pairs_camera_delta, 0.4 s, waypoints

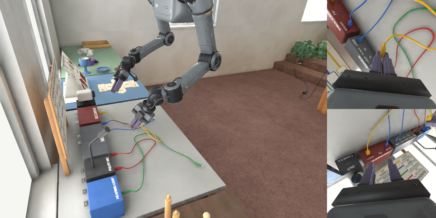R -292 -116 1276, -33 87 -35, 61 -9 -79, 38. L -148 86 1044, -56 69 46, 74 66 -10, 10. Base. Camera 699, 2 -87 -49

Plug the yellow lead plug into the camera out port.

R: position x=+31 y=+45 z=-38 rotation rx=-9.3 ry=-2.8 rz=-3.9 | L: position x=-83 y=-55 z=+68 rotation rx=-2.3 ry=+10.6 rz=+21.3 grip=-10 | base forward=+0 left=+0 turn_left=+0.0
